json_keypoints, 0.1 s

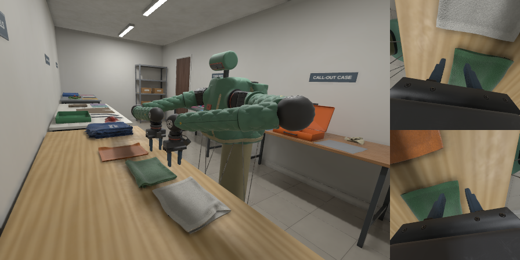R 586 9 878, 1 0 -100, -100 -2 -1, 47. L 581 250 877, 0 0 -100, 100 2 0, 44. Base. Camera 983 1010 1264, -55 -80 -24, -83 55 6
{"right": {"points": [584.3, 9.8, 998.0, 619.2, 10.0, 878.3, 552.1, 8.7, 877.6]}, "left": {"points": [580.9, 249.6, 997.4, 612.8, 250.3, 877.3, 548.4, 249.0, 877.4]}, "base": [0.0, 0.0, 0.000]}

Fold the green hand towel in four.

{"right": {"points": [580.9, 14.2, 961.1, 615.1, 13.8, 841.3, 548.0, 13.5, 840.9]}, "left": {"points": [582.1, 256.3, 960.7, 613.9, 256.4, 840.6, 549.5, 255.9, 840.8]}, "base": [0.0, 0.1, 0.001]}
